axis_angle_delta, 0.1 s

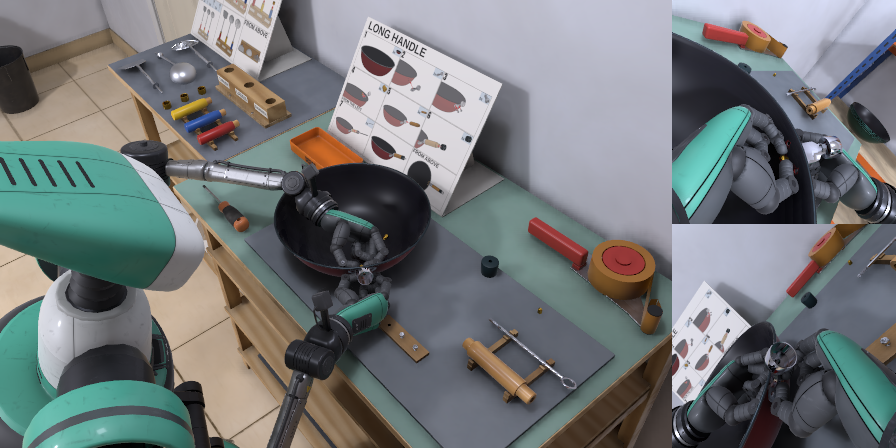R 520 117 73, 22 97 -13, 96 -24 -13, 0, tips 18 35 106, 19 54 108, 6 44 65, -10 42 58, -21 41 52. L 521 117 77, -21 -90 -38, -98 19 10, 2, tips 18 -33 106, 20 -56 107, 7 -45 62, -10 -43 56, -22 -42 51. Base. Camera 298 -659 952, 17 71 -68, 95 -30 -8

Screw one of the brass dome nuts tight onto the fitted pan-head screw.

right position: 0.0 0.1 0.0; rotation: -0.87 -0.08 0.48 0.1; thumb: 0.1 0.4 -0.2; index: 0.1 -0.4 -0.2; middle: 0.0 0.0 0.0; ring: 0.0 0.0 0.0; little: 0.0 0.0 0.0
left position: 0.0 0.0 0.0; gripper: 0.6; thumb: 0.0 0.2 0.0; index: -0.1 -0.3 0.0; middle: 0.0 0.0 0.0; ring: 0.0 0.0 0.1; little: 0.1 0.0 0.0
base: 0.0 0.0 0.0
